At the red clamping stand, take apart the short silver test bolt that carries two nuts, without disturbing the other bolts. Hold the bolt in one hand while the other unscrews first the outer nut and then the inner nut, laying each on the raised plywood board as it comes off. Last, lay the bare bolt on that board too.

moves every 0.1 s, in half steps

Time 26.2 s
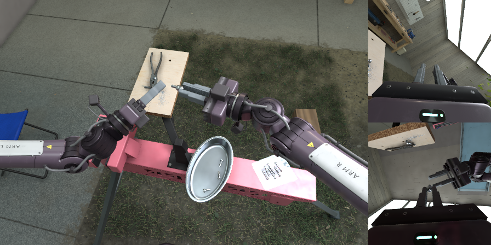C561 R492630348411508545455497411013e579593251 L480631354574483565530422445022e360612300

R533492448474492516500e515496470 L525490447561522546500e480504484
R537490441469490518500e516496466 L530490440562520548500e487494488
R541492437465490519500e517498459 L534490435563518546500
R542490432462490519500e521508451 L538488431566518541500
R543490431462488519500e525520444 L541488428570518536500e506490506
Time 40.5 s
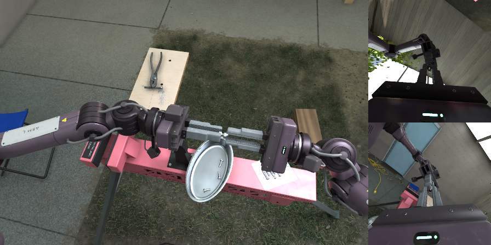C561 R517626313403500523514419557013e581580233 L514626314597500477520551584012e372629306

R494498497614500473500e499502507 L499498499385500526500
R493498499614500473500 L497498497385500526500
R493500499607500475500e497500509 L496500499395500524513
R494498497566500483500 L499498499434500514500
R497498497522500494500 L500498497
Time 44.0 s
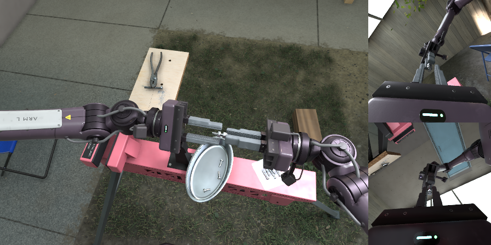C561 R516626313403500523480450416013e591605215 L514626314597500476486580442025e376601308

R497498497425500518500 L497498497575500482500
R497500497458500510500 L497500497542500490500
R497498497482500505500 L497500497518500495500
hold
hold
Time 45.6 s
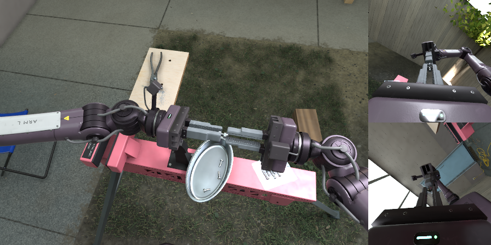C561 R517626313403500523487583446013e590598219 L514626314597500477481445419012e373610308

R493498496614500473500 L498498496388500526500e499526501
R493498496614500473500 L498498496388500526500
R494498497614500473500 L500498497388502526500
R494498497614500473500 L500500497386502527500e501524501
R494498497614500473500e484468532 L500498497386500527500
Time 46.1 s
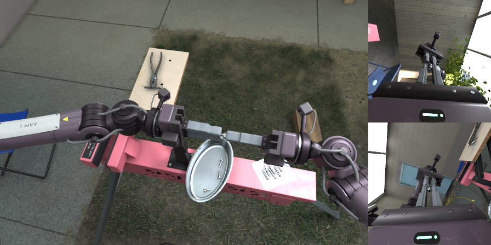C561 R517626313403500523511587548013e588591223 L514626314597500477503401512012e372617308

R494496497614500473500 L500496497386500527500
R493498496614500473500 L498498496388500526500
R493500496614500473500 L497500497388500526500
R494498497614500473500e483474536 L500498497388502526500e504526501
R494498497614500473500 L500498497388502526500
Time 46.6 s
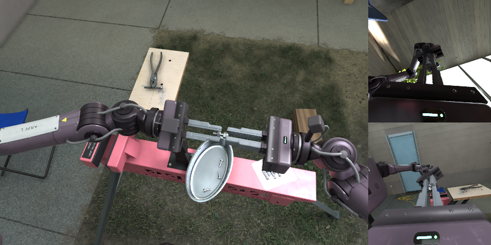C561 R516626313403500523523495597013e583583230 L514626314597500477522466591012e372624307

R494498497614500473500 L500498497386500527500
R494498497614500473500e492496517 L500498497386500527500e506526497
R494498497614498473500e499504507 L498498496388500526500
R494498497614498473500e497502511 L497498497388500526500
R494500497614500473500e500502506 L497498497388502526500
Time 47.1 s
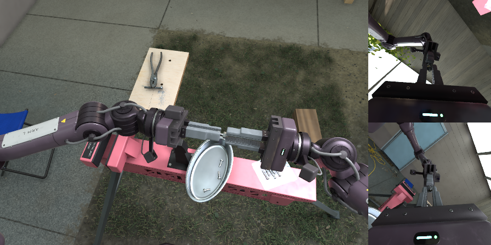C561 R516626313403500523509408538013e581580234 L513626314597500477517569570012e372631305

R494500497614500473500 L496498499388502526500
R497498497604500475500 L496498499395500524513
R497498497565500484500 L497498500435500516500
R497498497 L497498500479500505500
hold
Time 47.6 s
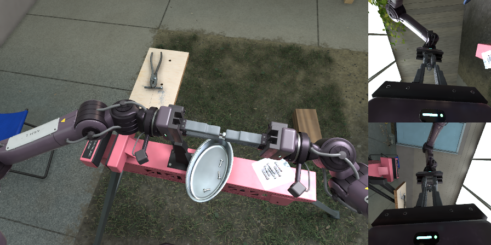C561 R516626313403500523495403478013e580579236 L513626314597500477504598517025e373636304

R497498497500500500500
hold
R497498497493500502500 L497498497508500497500
R497498497454500511500 L497498497546500489500e499486504
R497498497411500521500 L497498497589500479500
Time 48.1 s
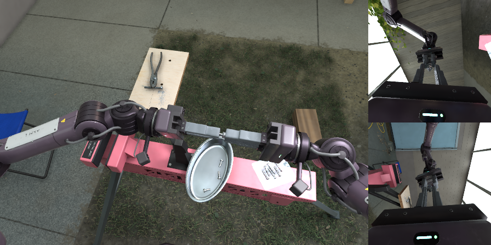C561 R516626313403500523501400503013e581579235 L513626314597500477510591541025e373635305

R500498497393500525500 L497498497608500473500e499474507
R498498496390500526500 L498500496611500473500
R497498497390500526500 L499500499610500474500
R497498497390500526500 L497498500611500473500e502472507
R499498499390500526500 L497498500611500473500
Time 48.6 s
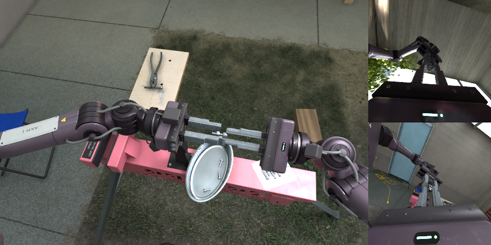C561 R516626313403500523520455587013e585586228 L513626314597500476524505597025e371628306

R497498497390500526500e512524484 L497498497608498473500
R497498497390502526500 L497500497610498472500
R497498497390502526500 L497498497611500473500
R498500496390500526500 L497498497610500474500e503474506
R498500496390500526500 L499498499611500473500
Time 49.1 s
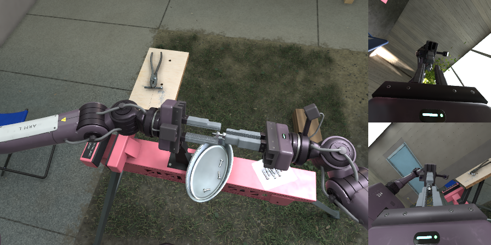C561 R516626313403500523519559579013e589594221 L513626314597500476512414550025e371621307

R499498499390500526500 L499500499611498473500e502472504
R497496497389500527500 L497500497610498474500
R497498497389500527500 L496498499611500473500
R497498497390500526500 L497498497611500473500
R497498497390500526500 L499498499610500474500e509474505
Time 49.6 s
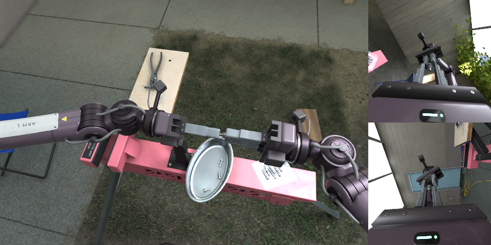C561 R516626313403500523496599486013e591601217 L513626314597500477488415449025e372615307

R498498496389500524500 L497498497610500474500
R498498496390500526500 L497498497611500473500e510472504
R497498497390500526500 L497500497611500473500
R497498497390500526500 L497498500611500473500
R499498499390500526500e500496508 L497498500610500472500e513474504
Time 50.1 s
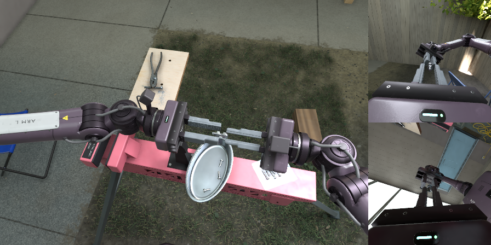C561 R516626313403500523478533408013e591605215 L513626314597500477477507403025e373607308

R497498497390500526500 L497498497610500472500
R497498497390500526500e499494507 L497500497610500474500
R497498497389500527500 L497500497610500474500
R497498497396500525500 L497498497604500475475
R497500497425500518500 L497498497575500482500
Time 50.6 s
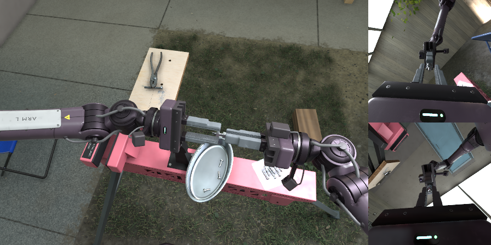C561 R516626313403500523482436425013e591606215 L513626314597500476489589455025e376600308

R497498497458500510500 L497498497542500490500
R497498497482500505500 L497498497518500495500
hold
hold
hold
hold
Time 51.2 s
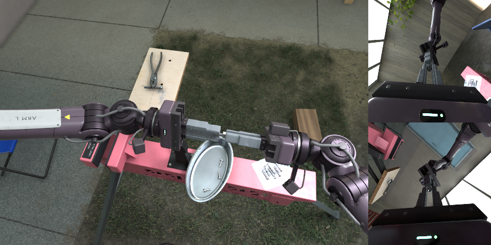C561 R516626313403500523484427434013e591606215 L513626314597500476492594467012e376599308

R497498497548500487500 L500500497451500511500e504508504
R497498497597500476500 L501500499404500522500
R496498496612500474500 L500500497389500527500
R494498497612500474500 L500500497389500527500
R494496497614500473500 L500498497386500527500e496526502
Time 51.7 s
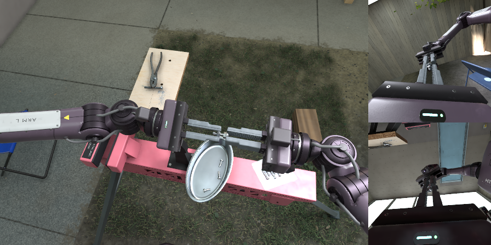C561 R517626313403500523477509403013e591603216 L513626314597500477478530407012e374604308

R493496496615500471500e495470520 L498498496386500527500
R493496496614500473500 L498500496388500526500
R494496497614500473500 L500500497388500526500
R494498497614500473500 L500500497386500527500e500528503
R494498497614500473500 L498500496386502527500
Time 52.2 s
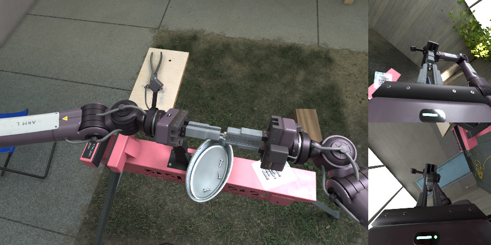C561 R516626313403500523492593465013e590596220 L513626314597500477484428433012e372611308

R493496496614500473500 L498498496388502526500
R494496497614500473500 L498498496388500526500e497524500
R496496496614500473500 L498498496386500527500
R496498496614500473500e487470531 L500498497386502527500
R494498497614500473500 L500498497389502527500
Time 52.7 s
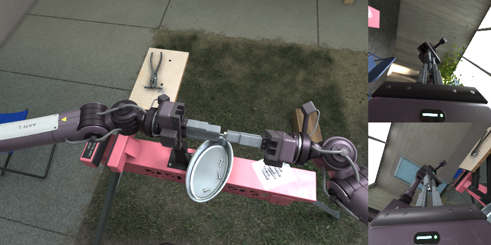C561 R516626313403500523516574566013e587589225 L513626314597500477508406533012e371618307

R494498497614500473500 L500498497389500527500
R494498497614500473500 L500498497388500526500e506526500
R494498497614498473500e481476537 L498498496388500526500
R494498497614498473500 L498498496388500526500
R494500497614500473500 L499498499388500526500
